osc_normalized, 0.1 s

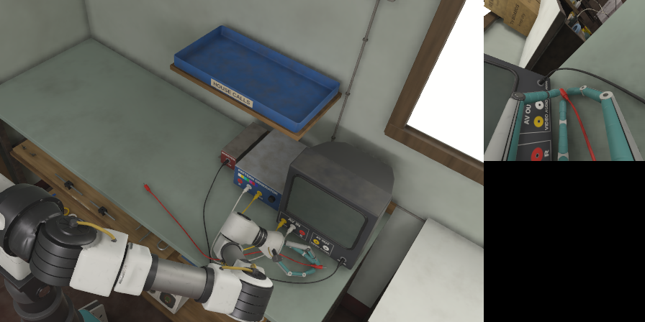R 592 -545 13, 40 -77 -50, -23 45 -86, 19, tips 0 -17 199, 15 4 199, -14 4 198. Base. Camera -183 -690 1283, 58 34 -74, 57 -81 8

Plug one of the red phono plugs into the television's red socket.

[0.000, 0.000, 0.000, 0.000, 0.000, 0.000, 0.80, 0.000, -0.016, 0.000, 0.018, 0.012, 0.000, -0.018, 0.012, 0.000, 0.000, 0.000, 0.000]
